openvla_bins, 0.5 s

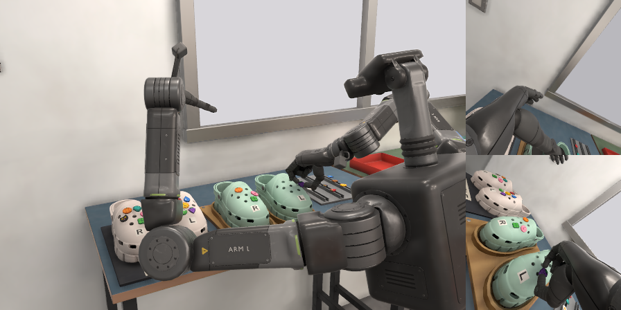R 193 87 1125, -19 82 54, -86 -41 31, 6, tips 18 30 106, 18 59 108, 7 43 68, -10 41 61, -22 40 55. L -96 -123 995, 59 16 79, 77 18 -61, 96, tips 15 12 123, 21 -106 124, 4 -106 125, -13 -107 122, -28 -104 102. Base. Camera 509, -3 -96 -27

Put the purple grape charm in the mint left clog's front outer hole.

124 135 132 132 113 118 8 128 128 128 128 128 128 128 128 128 128 128 128 128 128 128 128 128 128 128 128 128 255 128 128 128 128 128 128 128 128 128 128 128 128 128 128 128 128 128 128
